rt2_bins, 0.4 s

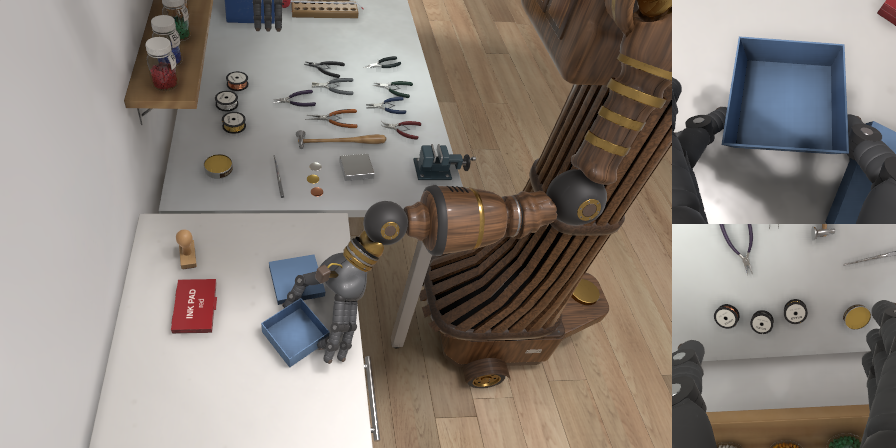R 700 -235 1114, 0 0 -100, 0 100 0, 126, tips 0 -75 145, 23 74 147, 0 74 147, -23 74 147. L 626 474 889, 57 40 -72, 58 -82 0, 84, tips 0 54 145, 23 -82 143, 0 -48 147, -23 -82 143. Camera 671 1008 1782, -9 -65 -75, -100 7 7

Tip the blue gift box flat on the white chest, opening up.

0 128 125 128 128 128 127 0 128 128 128 128 128 128 128 128 128 128 128 128 131 125 128 128 128 127 116 128 132 128 128 128 128 128 123 128 128 128 128
